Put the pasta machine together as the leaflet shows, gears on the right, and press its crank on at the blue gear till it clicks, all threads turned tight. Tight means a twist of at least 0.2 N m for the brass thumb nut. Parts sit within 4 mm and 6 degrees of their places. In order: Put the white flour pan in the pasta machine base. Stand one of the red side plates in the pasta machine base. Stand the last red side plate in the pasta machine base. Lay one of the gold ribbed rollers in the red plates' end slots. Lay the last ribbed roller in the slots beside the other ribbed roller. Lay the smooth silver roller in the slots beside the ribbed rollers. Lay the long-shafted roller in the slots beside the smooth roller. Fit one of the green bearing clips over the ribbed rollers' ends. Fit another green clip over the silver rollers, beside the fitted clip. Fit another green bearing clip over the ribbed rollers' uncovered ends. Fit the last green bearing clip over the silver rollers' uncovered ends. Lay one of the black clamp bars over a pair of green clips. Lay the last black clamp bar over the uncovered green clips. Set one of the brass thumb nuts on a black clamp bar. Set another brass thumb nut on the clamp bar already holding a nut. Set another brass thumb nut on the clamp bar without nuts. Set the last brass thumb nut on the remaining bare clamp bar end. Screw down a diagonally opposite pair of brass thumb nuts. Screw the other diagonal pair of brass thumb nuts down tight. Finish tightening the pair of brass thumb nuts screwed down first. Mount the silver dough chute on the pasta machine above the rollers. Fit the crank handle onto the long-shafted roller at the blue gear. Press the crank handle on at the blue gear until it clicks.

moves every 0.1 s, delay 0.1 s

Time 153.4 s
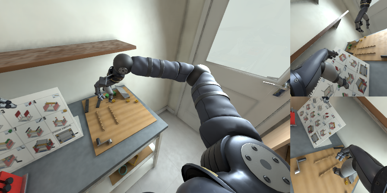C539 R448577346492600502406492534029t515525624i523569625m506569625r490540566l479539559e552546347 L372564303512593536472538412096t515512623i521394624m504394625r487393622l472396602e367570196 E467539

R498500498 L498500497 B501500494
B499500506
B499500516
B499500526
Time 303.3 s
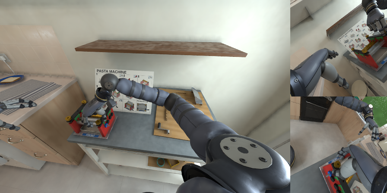C539 R438598326498600503409500457043t515518625i524576625m506575625r490540566l479539559e532580343 L359585325527582550461557428096t515512623i521394624m504394625r488394622l472396602e373585222 E467539

Li502500500m502500500r502562471l505552498
Lr502551451l507561471
Lr503523453l505538452
Ll502511465
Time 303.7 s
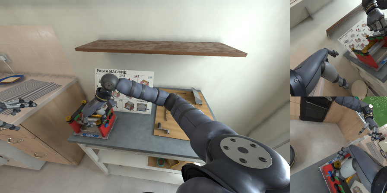C539 R438598326498600503409500457043t515518625i524576625m506575625r490540566l479539559e532580343 L359585325527582550461557428096t515512623i523394624m506394625r490459582l478459587e373585222 E467539

Ll500499484
Lr500500498
R500500500500498500500t500506500i500495500m500495500 L502500502499498500500t500492501i500511501m500508500r500500499
R500500501499495500500 L505500505497495501500t500488501i500515501m500512500l500500499
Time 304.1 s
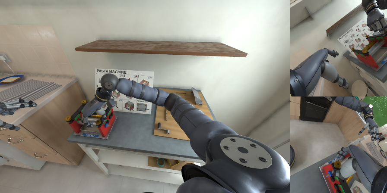C539 R438598326498600503410500457042t515518625i524575625m506575625r490540566l479539559e532580343 L359585325527582550461557427096t515512623i523395625m506394625r490460567l479461560e373585222 E467539

R500499501499491499500t500505500i500495500m500496500 L509501511494490502500t500487501i501513500m500512500
R500499502499488499500t500503499i500499500m500498499 L514500517491485502500t500488500i501511500m500512500
R500500502499488499500t501508499i499497500m500496499r500500498l500501498 L519500522488480502500t500487500i500512500m500512500
R500500501499490499500t500501500i500499500m500499500r500501500l501500500 L523501527486475502500t500487500i500512500m500512500
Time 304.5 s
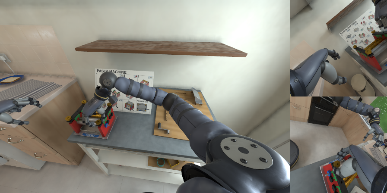C539 R438598327499600501418500443029t515526624i524570625m506569625r490540565l478539559e529580343 L365586332514589543478545413063t515493624i524417625m506413625r490460566l478461560e372583222 E467539

R500499501499493499500t500504499i500498499m500498499r500500499l501500499 L527502530486472501500t500488500i500512500m500512500
R500499500499497500500t499497500i500501500m500502500r500500501l500500501 L528501531487470500500t500490500i500507500m500512500
R500500500m500502501l500500501 L527502530488468499500t500491500i500505500m500507500
Ri500501501r500500501 L527502529489467498500t500498500i500504500m500505500
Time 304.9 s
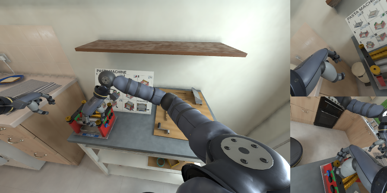C539 R438598327500600500422500438029t515525624i524569625m506568624r490540565l479539559e528579342 L374587343500596528513528405038t515480624i524428625m506427625r490460566l478461560e373578230 E467539

L528503527490467497500t500497500m500503500
L527503525491467497500t500498499r500500499
Rt500500501 L527504523492467497500t500492499i499504499m500504499r500500498l501499498
L527505521493466497500t500499500i500501500m500501500r499500500l501500500
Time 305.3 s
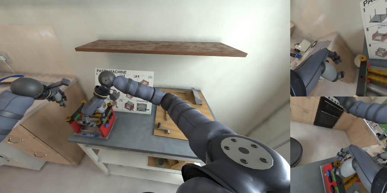C539 R438598327500600500422500438031t515524624i524569626m506570626r490540566l479539560e528579342 L385588354495599513558514419030t515476624i524431625m506430625r490460566l478461560e383574251 E467539

Rt500501500 L526506520494466496500i500499500r500500501
L525506518495467496500l500500501
L523506515495471497500e546478534
L518506511496476497500e539473527
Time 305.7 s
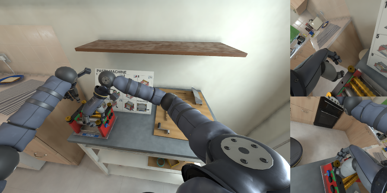C539 R438598327500600500421500438030t515524624i524569626m506570626r490540566l479539560e528579342 L396591362497600503590504456029t515475624i524431625m506431625r490460566l479461560e402568271 E467539

L512506507498482498500e530478519
L507508504499488499500e521488510
R499500500500499500500 L504511502500493499500e512496506
L502513501500496499500e505500501
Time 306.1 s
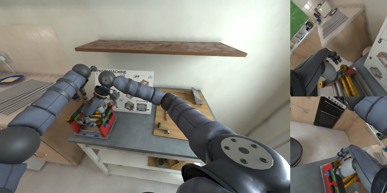C539 R438598327500600500422500438030t515525624i524569626m506570626r490540566l479539560e528579342 L401594365500600500598500479030t515476624i524431625m506431625r490460566l479461560e415559279 E467539

Rt500505500i500494500m500494500 L500511500t500495500i500504500m500505500
L500505500500501500500e497499499
R500500499500501500500t500505500i500494500m500494500 Lt500495500i500505500m500505500e496497498
Rt500499500i500494500m500494500 Lt500501500i500505500m500505500
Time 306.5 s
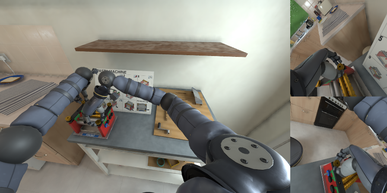C539 R438598327500600500422500438022t515527625i524564626m506564626r490540566l479539560e527579342 L401598365500600500598500480022t515472624i524435625m506436625r490460566l479461560e416559280 E467539

R500500499i500494500m500494500 Lt500501500i500505500m500505500
Rt501503499i500498499m500499499 Li500499500m500505500
Rt501509498i499498498m500499498r500500499l500500499 Lt500495499i500501499m500500499
Rt502514497i499496498m500497498r500500497l500500497 Lt501489498i499503499m500501499r500500498l500500498
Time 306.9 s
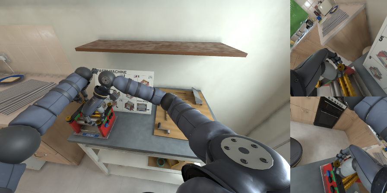C539 R438598327500600500422500438020t514526625i524561626m506561626r490540566l479539559e528579342 L401598365500600500598500480020t515474625i524437625m506440626r490460566l479461560e416558280 E467539

Rt502515496i499494498m500495498l501500497 Li499504499m500502498r500500497
R501499500t502513497r500500497 L501500500t501493498r500500497l501500497
Rr500500497l501501498 L501500500t501492498r500500497
Rt502512497i499493498l501500498 Lr500500497l501500498
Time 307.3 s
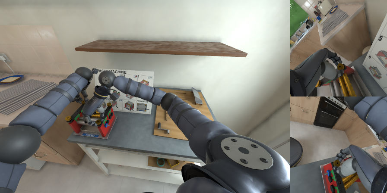C539 R438598327500600500421500438018t514529624i524562625m507562625r490540562l479539556e528579342 L402598365500600500598500480018t515471624i523437625m506439625r490460563l479461557e416558280 E467539

Rr500500497l500500498 Lr500500497l500500498
Rl500500498 Lr500500497l500500498
R500500499500502500500r500501497l500500498 L501499500500502500500
R500499499500511500500 L501499500500512500500t501493498r500499498l500499498e482498492
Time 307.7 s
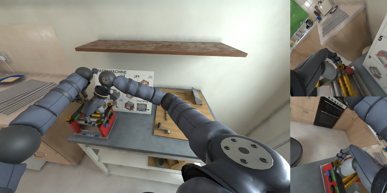C539 R438598327500600500421500438018t514529624i524562625m507562625r490540559l479540553e528579342 L402598365500600500598500480018t515471624i523437625m506439625r491460560l479461554e416558280 E467539

R501499499500524500500l500501498 L501500500500524500500
R501500499501537500500m499494498r499501498l500501499 L501500500500538500500t501492498i500505498m500504498r499499498l500499498
R501500499500547500500 L501500500500547499500t501491498i500506498e457508471
R501500499500552500500t503512497r500501499l500501499 L501500500500551499500m500504499r500499499l500499499
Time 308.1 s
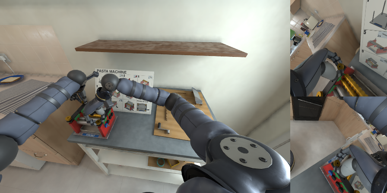C539 R438598327500600500403500476018t513529624i524562625m506562625r490541557l479540552e533580343 L402598365500600500580500440018t515471624i524437625m506439625r490459557l479459552e405560274 E467539

R501500500500552500500 L501500500500552499500l500499499
R501500500500550500500 L501499499500550499500t502490498r500499499
R500499499500548500500t503510498m500495498r500501500 L501499499501547500500t502491498
R500499499501539500500t501505499i499497499m500498499 L501500500501538500500t501496499i499503499m500502499
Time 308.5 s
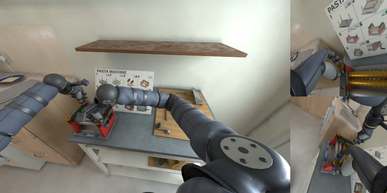C539 R438598327500600499413500549018t514529624i524562625m506562625r490542556l478541551e532580343 L402598365500600499517499402018t515470624i524437625m506439625r490458556l478458551e392563264 E467539

R501499499501526500500t499500500i500501500m500501500r500499500 L501500500500526499500t500501500i500500499m500500499r500500501
R501499499500509500500t500499500i500502500m500502500r500499500 L502499499500509499500t499502500i500498500m500498500
R501500500500493499500t501497500i500503500m500503500 L502499499500492500500t500503500i500497500m500497500
R501500500500475499500t501496500i500504500m500503500 L501500499500475501500t500503500i500497500m500497500e499504499
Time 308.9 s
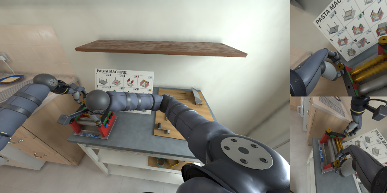C539 R438598327499600500431500572022t513527624i524563626m506564626r490542556l478541551e524581341 L402598365501600500489500401022t514473624i524435625m506437625r490458557l478458551e392565264 E467539

R501500500500461500500m500503500 L500500500500461501500t500502500
R501500500500453500500t501500500i500503500m500503500r500500503l501498502 L500500500500453500500m500499500
R501500501500449500500r500499503l500498505 L500499501500449500500
R500500501500448501500t501501500r500499507l500499504 L499500501500447501500
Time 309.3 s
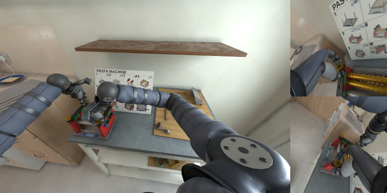C539 R438598327501600500402501521028t514525624i524568626m506568626r491541558l479540552e532580343 L402598365501600500547500412027t514475624i524433625m506434625r490458557l478458551e393565265 E467539

R499499500499447501500l500501504 L499500500499447501500
R500499500499453501500t501506500i500494500m500494500r499500506l501500505 L500500499499453501500t501495500i499503501m500505500r500502509l501503508e541483527
R500499500499463501500 L500500499499463501500e538478523
R500500500500476500500i500494500m500494500r500500502 L499499499500475501500t500495500i500504500m501500500
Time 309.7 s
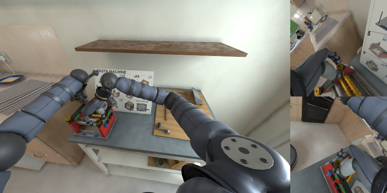C539 R438598327500600500413500451022t515528624i524565626m506565626r490540565l479539558e532579343 L402598365501600500594500465023t515472624i524434625m506435626r490460562l479461556e408560275 E467539

R499500499500489500500t500499500i500494500m500499500 L500498499t500501500i500506500l500500502
Rt499503499i499498499m500498499 Lt501500500i500501500m500502499
R500500500t499509498i499498499m500496498r500500498l500500499 L500499500499500500500t501495499i499502499m500505499r500500499
Rt500513497i499497499m500495498r500500497l500500497 Lt501493498i499503498m500505498r500500497l500499498
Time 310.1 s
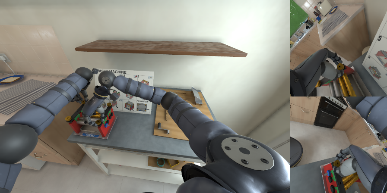C539 R438598327500600500422500438020t516528625i524561626m506563626r490540566l479539560e528578343 L402598365500600500598500479021t515472625i524436626m506436625r490460566l479461559e415557279 E467539

Rt500510497m500496498r500500497 Lm500503499l501500497
Ri499496499r500500497l501500497 Lt500494499i499504499m499504499r500500497l501500497
Rr500500497 Lt500493498r500500497l501500498
Rt499509498r500500497l501501498 Lm500505498r500500497l500500498
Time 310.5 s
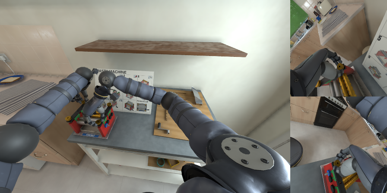C539 R438598327500600500422500438018t516529624i524562626m506563625r490540562l479539556e528578343 L402598365500600500598500479019t515471624i524436625m506437625r490460562l479461556e416556280 E467539

Rr500500497l500500498 L499499499r500500497l500500498
Rl500500498 Lt501493498i500505499r500500497l500500498
Rt499510497r500501497l500500498 Lr500499498l500499498
Ri500496498l500501498 Lr500499498l500499498
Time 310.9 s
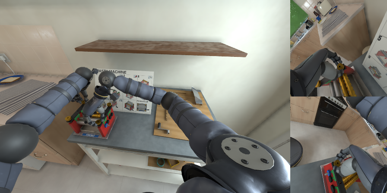C539 R438598327500600500421500438018t516529624i523562626m506563625r490540559l479540553e528578343 L402598365500600500598500479019t515471624i524437625m506437625r491460559l479461554e416556280 E467539

Rt499511497m500495498
R500499500500502500500t499512497i499495498r499501499l500501499 L500499500500502500500t500491498r499499499l500499499
R500499500500511500500r499501499l500501499 L500499500500511500500l500499499e483497491
R500499500500524500500m500494498 L500499500500523500500r499499499
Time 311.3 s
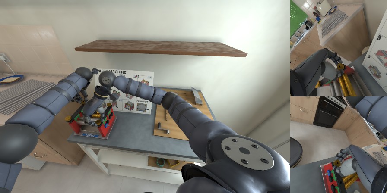C539 R438598327500600500419500441018t516530624i524562625m506563625r490542557l479541552e529578343 L402598365500600500597500476018t515471624i524437625m506437625r490459557l479459552e415557279 E467539

R499500500501538500500t500511497r500501499 L499499500500537500500t501492498i499503499m500504499r500499499l500499499
R499500500501548500500 L499499500500548499500t501491498r500498499
R500500500500552500500 L500500499501553499500i499504499e459508470
R500500500500552500500 L500500500501553499500t500490498m500505498
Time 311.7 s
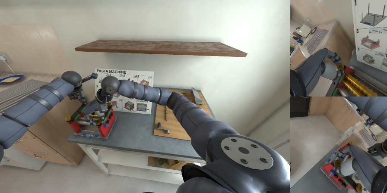C539 R438598327500600500400500496018t515530624i524562625m507564626r490542556l478542551e535578344 L401598365500600499567499426018t516470624i524437625m506437625r490457556l478458551e399558271 E467539

R500499500500550500500 L500499500500550499500t499489497i499506498
R500499501500547500500 L500499500500546499500t499490497i499506498
R500499501500538500500t501505499i500498500m500497499 L500499500501538500500t499496499i499503499m500503499
R501499500500527500500t499500500i500501500m500501500 L500499500501527500500t500501500i500499500m500499500
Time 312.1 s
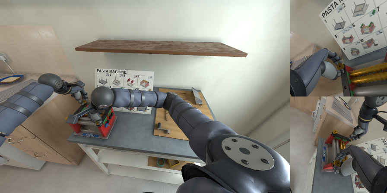C539 R438598327500600500422500563018t515530624i524562625m507563626r490543556l478542551e528578343 L402598365500600499502499400018t516470624i524437625m506437625r490457556l478458551e391561263 E467539

R501499500500511500500t500499500i500502500m500502500 L500499500501511499500t500502500i500498500m500498500
R501500500500494500500t500497500i500503500m500503500 L501500500500494499500t500503500i500497500m500497500
R501500500500477500500t500497500i500503500m500503500 L501500500499477500500t500503500i500497500m500496500
R501500500500463500500 L501500500499463500500t500502500
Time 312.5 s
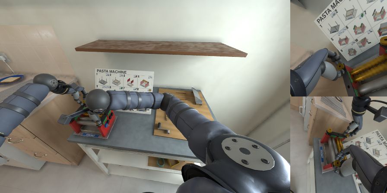C539 R438598327500600500427500568024t515527624i524565625m507567626r490543556l478542551e524579342 L402598365500600500495500400024t516473624i524433625m506434626r490457556l478458551e391563263 E467539

R500500500500454500500t500499500i500502500r500500503l500500502 L501500500500455500500m500498500r500501502l500501501
R500501500500449500500i500502500r500499504l500499503 L501500500500450501500t499501500r500502506l501502505
R500500500499447500500r500497504l501498506 L500500501500447501500r500501504l500502504
R500500500499447501500r500498505 L500500501500446501500r500503504l501501506
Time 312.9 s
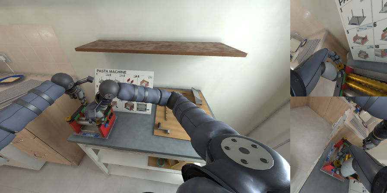C539 R438598327501600501400501506027t514526624i524567625m507568626r490542559l478541554e534578344 L401598365500600500560500420028t516474624i524432626m506432626r490459560l478460554e394560266 E467539

R500499500499451502500t501506500i500495500m499494499r500499506l501499505 L501500500500451501500t499495500i500506500m500506500r500501506l501501505e543487530
R500499500499460501500 L501500499499461501500e541483524
R499499499499472501500i500495500m500494500l500500502 L500499499499473500500t500495500i499506500m500506500
R499499499500487500500t500501500i499499500m500499500 L499499499500486500500t501501500i499506500m500501500
